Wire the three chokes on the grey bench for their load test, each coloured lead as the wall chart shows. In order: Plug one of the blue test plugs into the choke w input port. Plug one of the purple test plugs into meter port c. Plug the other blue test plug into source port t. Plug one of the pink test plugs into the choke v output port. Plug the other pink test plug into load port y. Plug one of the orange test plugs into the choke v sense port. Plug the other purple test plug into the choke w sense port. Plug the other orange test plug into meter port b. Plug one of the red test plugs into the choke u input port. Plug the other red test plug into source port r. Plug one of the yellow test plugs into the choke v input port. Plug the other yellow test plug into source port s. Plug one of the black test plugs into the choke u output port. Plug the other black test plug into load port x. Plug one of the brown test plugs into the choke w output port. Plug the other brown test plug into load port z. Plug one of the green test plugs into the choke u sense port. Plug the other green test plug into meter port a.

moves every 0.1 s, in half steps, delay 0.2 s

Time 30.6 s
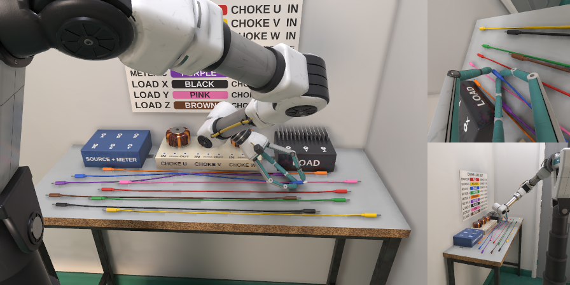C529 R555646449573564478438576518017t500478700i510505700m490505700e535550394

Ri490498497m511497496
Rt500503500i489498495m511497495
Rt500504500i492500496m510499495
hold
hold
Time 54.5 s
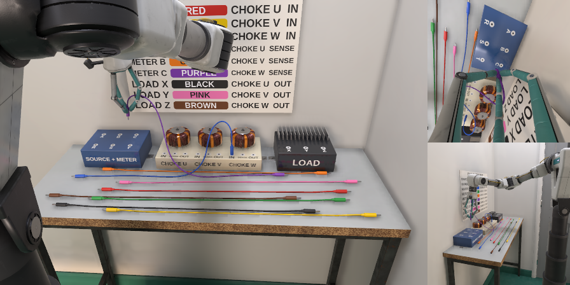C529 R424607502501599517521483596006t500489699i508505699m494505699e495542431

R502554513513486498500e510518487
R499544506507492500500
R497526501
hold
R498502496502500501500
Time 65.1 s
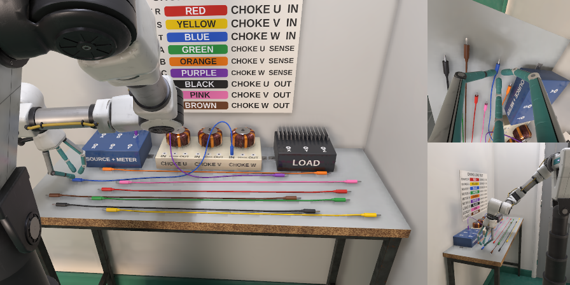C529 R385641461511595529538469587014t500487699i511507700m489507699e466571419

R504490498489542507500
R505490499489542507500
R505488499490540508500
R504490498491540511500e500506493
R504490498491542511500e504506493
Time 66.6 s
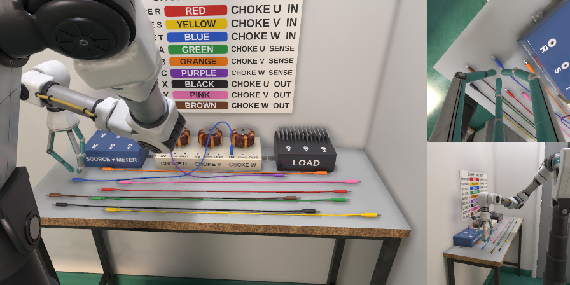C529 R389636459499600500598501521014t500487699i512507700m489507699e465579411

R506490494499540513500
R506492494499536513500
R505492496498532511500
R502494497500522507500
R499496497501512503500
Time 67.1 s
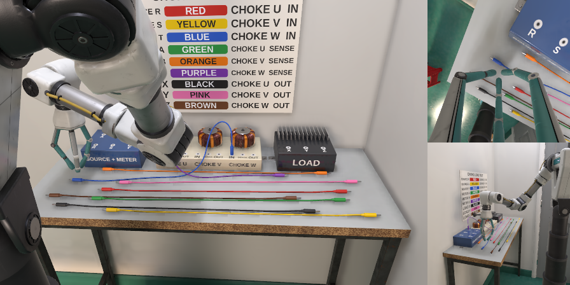C529 R390634458488599501599512489014t500487699i511507700m489507699e470584404

hold
R499498497500502500500
hold
hold
Rt500488500i502501500m498501500
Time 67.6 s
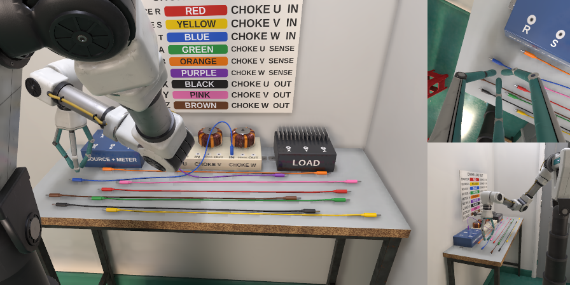C529 R390634458486599502598514484014t500487699i512507700m489507699e470585403

hold
Rt500487500
hold
hold
hold
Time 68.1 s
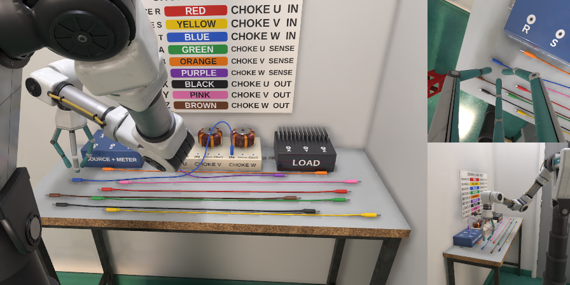C529 R390634458486599502598514484026t500473699i513508700m487508700e470585403

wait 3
R488520509499494495500
R478542517499490490500
R471558522498488487500e460482525
R474560520500490488500
R484548511
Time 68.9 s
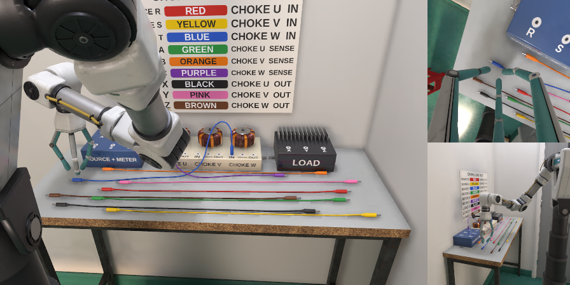C529 R387640460491600501599509488027t500471699i513508700m487508700e466583405

R493536503
R498520499
R498512499
hold
hold
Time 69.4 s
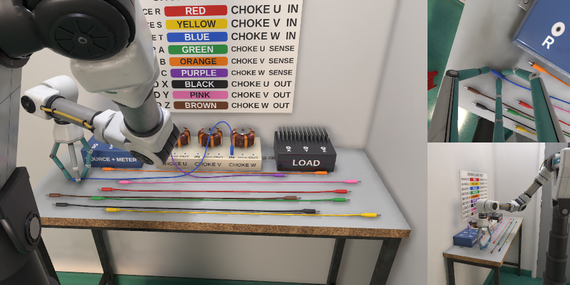C529 R386648462494600500599506491027t500471699i513508700m487508700e462583406

R499502497t500501500
hold
hold
Rt500501501i494497499m504498500
Ri491495499
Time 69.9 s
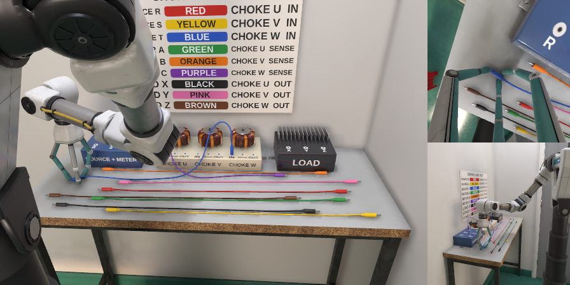C529 R385648462493600501599507491027t500471699i513508700m487508700e462583406

Rm503498500
Ri498499500
R499502497499500497500t500500499m504498499
Ri501500499m506497499
Rt500501498i501501498m507497498
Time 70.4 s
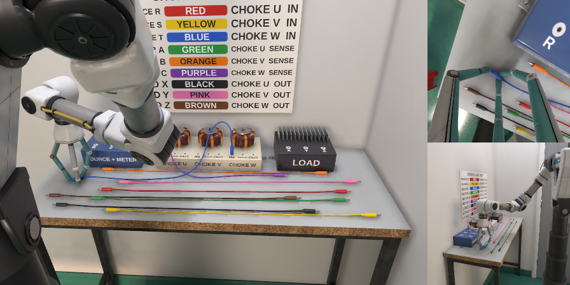C529 R386648462493600501599507491022t500471700i508505700m489506700e462583406

Ri501501498
Rt500502500m505498498
hold
hold
R504500498501500510500t500500502i496500502m495501501
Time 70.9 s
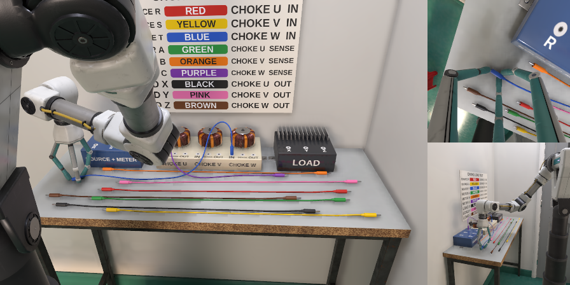C529 R385648462494600501599506491021t500471698i512506698m493505699e462583406

R507500497502500520500t500499502i493499502m493502501
R509498496502500527500t500499502i491498502m491503502
R509498496501500529500i492498501m498501501
R507500497501500529500t500500499i496500500m502500500
R507500497503500530500i501502498m507499499e554512472
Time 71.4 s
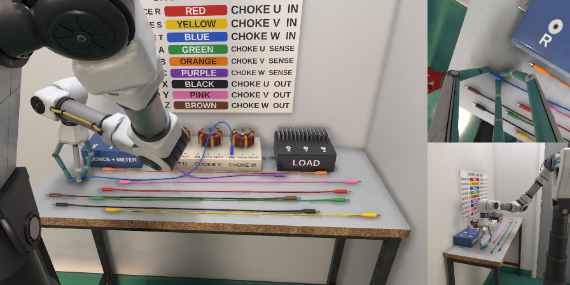C529 R386648462483598502598518491022t500470701i505504701m486506700e467585403

R507500497503500530500i508504498m512498498
R507500497503500530500i509503498m514498497
R507498497503500530500t500501500i509503498m512498497
R505498496504500525500i501500500m502499499
R502498497501500517500i497499501m494500501
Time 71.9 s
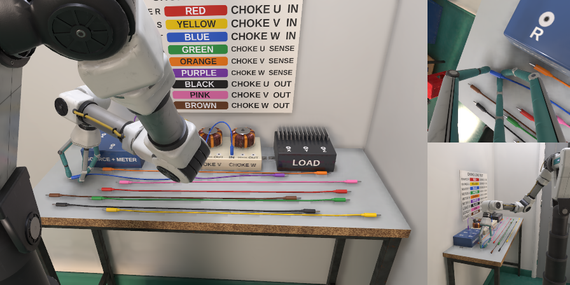C529 R386648462460591504591541492020t500470700i513507698m500505698e480588395

R500498500i495498501m490501502
hold
hold
hold
R502498497502500513500
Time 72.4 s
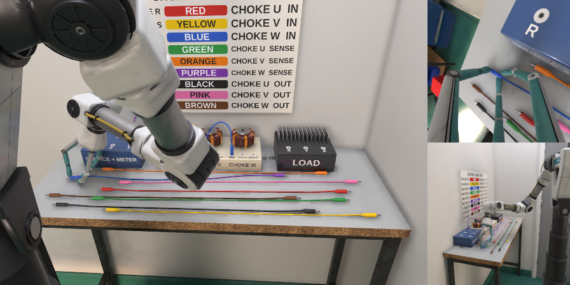C529 R386647462453588504588547492021t500471700i510506699m491505699e483589392

R505498496503500523500
R510500494503500530500
R508498495503500530500
R507500497503500530500
R504502498503500530500
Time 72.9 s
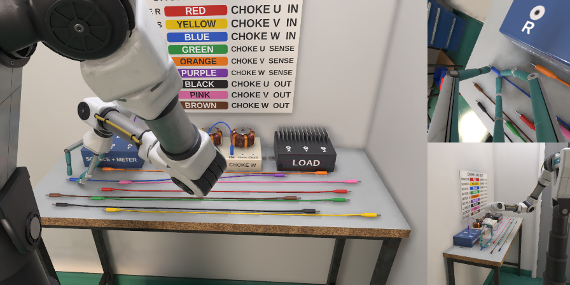C529 R387647462442581505581558493021t500471700i510506699m491506699e487590389

R505502499503500530500
R505502499501500529500
R504500498502500520500
hold
hold
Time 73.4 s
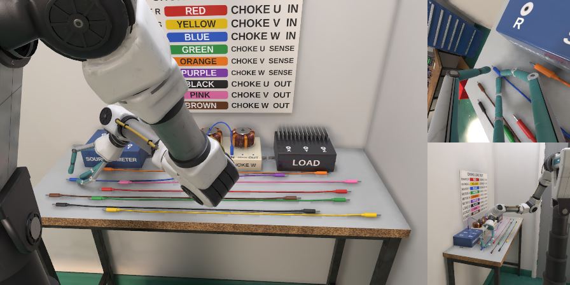C529 R387647462425565507565576494021t500471700i510506699m491506699e493591381

hold
Rt500513500i498499500m502499500
hold
Rt500512499
hold
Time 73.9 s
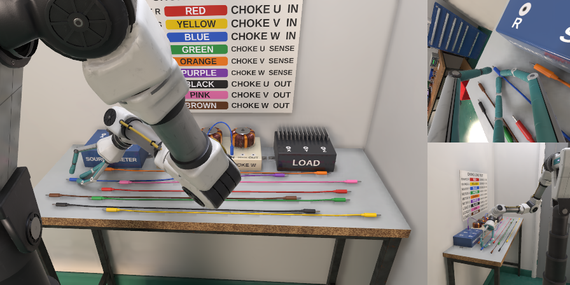C529 R387647462424564507564576495015t500479700i509505699m492505699e494591381

hold
Rt500501500
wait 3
Rt500496500i507504500m492504500
Rt500493500i509505500m490505500
hold
hold
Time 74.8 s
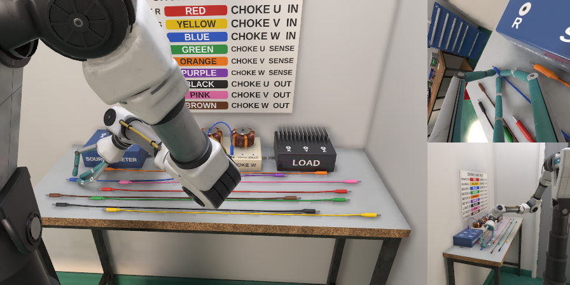C529 R387647462424565507564576495019t500483699i513508699m487508699e494591381

Rm499501500
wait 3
R497498498499500495500
R494496499499500483500
R489494498497500470500
R487492499497500461500
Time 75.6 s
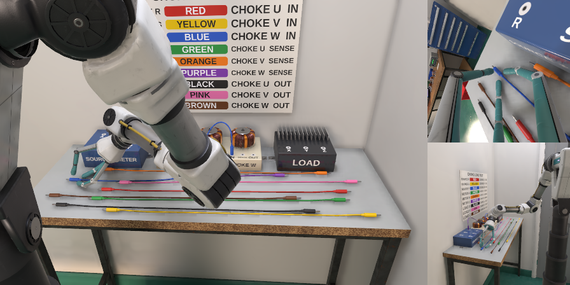C529 R387647462425566507566575494027t500480699i517510699m483510699e493591381

R487492499496500456500
R487492499497500454500
R487494499497502454500
R487494499497502454500e445482558
R485492498496500456500
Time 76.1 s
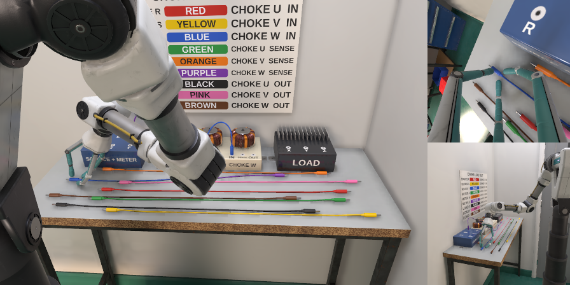C529 R386647462448585504585553493027t500480699i517510699m483510699e486590389

R486490501496500456500
R487480499496500460500
R490464497497500466500
R498448480498500476500
R506440455499500486500
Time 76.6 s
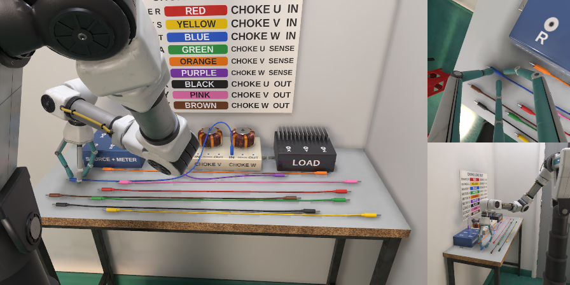C529 R386645462479598502597521491027t500480699i517510699m483510699e470585402

R513438431500500493500e519506488
R518442415e529512478
R515454428
R509476454
hold
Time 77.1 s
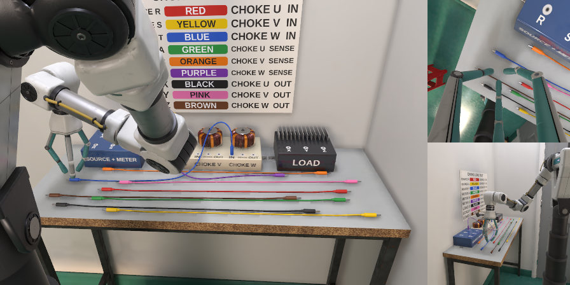C529 R389633449486599502599514491027t500480699i517510699m483510699e473586400

R499498495
hold
hold
Rt500491500i497498500m503498500
hold
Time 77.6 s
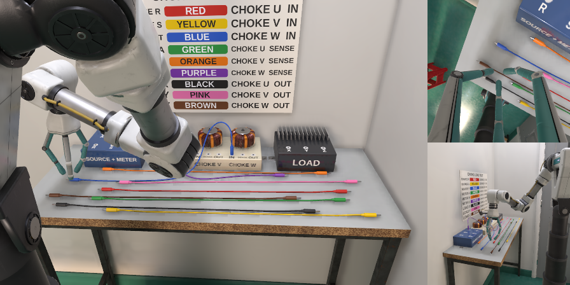C529 R389632447486599501599514491027t500480699i517510699m483510699e473587399

Rm503498500
hold
hold
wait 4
R487516525500500496500
R477538551501498491500
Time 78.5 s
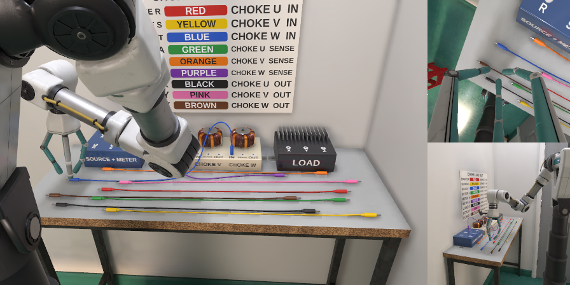C529 R389632447486599501599514491028t500471699i514508699m487508699e473587399

R467556576500498488500
R465564579500498488500
R474558559501498491500e453476532
R485548533
R495534513
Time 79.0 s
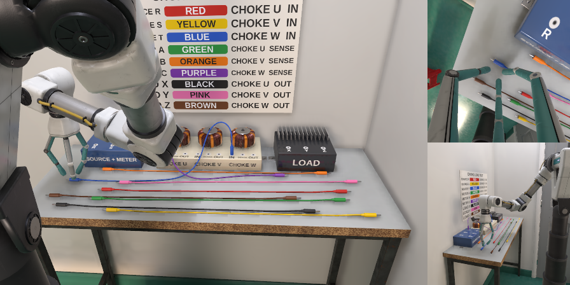C529 R384642460493600500599507492028t500471699i514508699m487508699e464583405

R499520502
R499510497
hold
Rt500501500
Rt500501501
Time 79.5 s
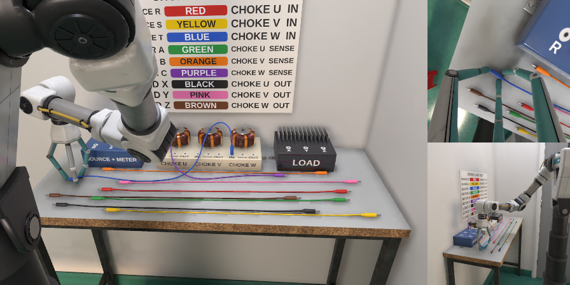C529 R383648462494600501600506492028t500471699i514508699m487508699e461582407

Rt500502501
Rt500502501i496498500m504498500
hold
Rt500501500
Rt500500499
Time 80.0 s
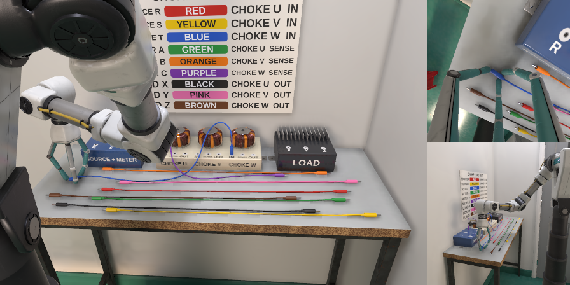C529 R383648462493600501599507492024t500472700i512507699m488507699e461582407

Ri497499500
Rt500500498m502499500
Ri496498501
Ri496498500m503498500
Rt500501501m504499500
Rt500501502
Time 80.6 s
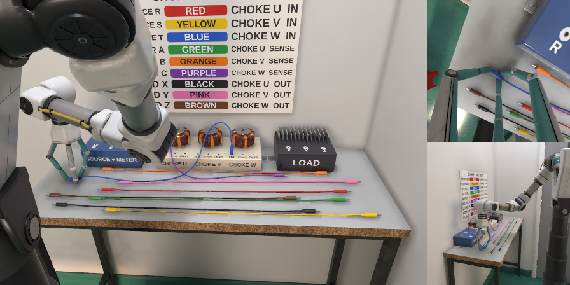C529 R383648462493600501599507492021t500471698i509505700m490505700e461582407

Rt500502503i497500499m504500499
Ri498501498m504500498
Ri498501496m503500497
hold
hold
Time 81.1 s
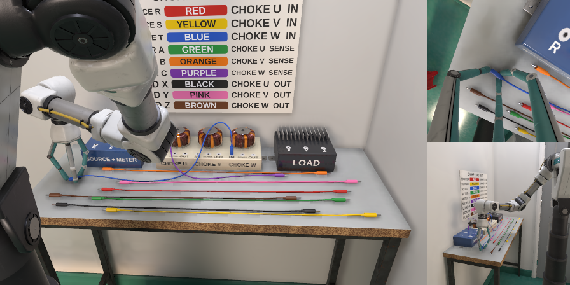C529 R383648462493600501599507492021t500471701i509506700m491506700e461582407

R504502498500500507500
R507502497501500517500
R510500499502502524500
R508498498501500529500t500500498i500499503m499499502
R508496498501500529500t500498496i499498503m498499502
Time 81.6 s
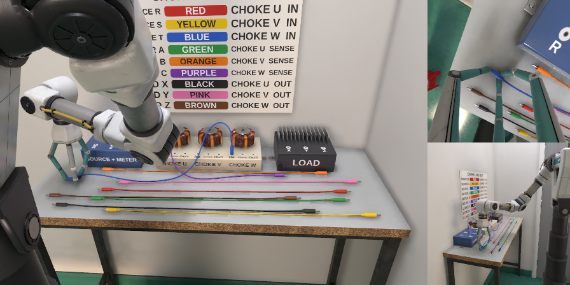C529 R383648462489599501599511492021t500472701i509506697m491506698e464583406

R507496497503500530500t500494496i497496502m498498503
R507498497503500530500t500498498i499499501m499499501
R507498497503500530500t500501501i501501500m501500500e552510471
R507500497501500529500t500503502m502502498
R505498499502500520500t500502502i501501499m502502498
